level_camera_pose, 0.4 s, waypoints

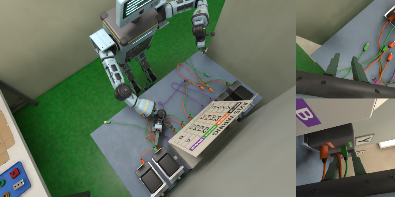R -20 1106 194, -16 1 -99, 0 -100 -1, 30. L 380 1026 902, 41 91 -11, -25 0 -97, 31. Base. Camera 1198, -6 90 43, 100 7 0
R495777299484501401500400499030 L595757476541591489475500403031 B500500500

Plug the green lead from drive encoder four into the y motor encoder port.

R496776301485501401500400499030 L595757476541591489474500403031
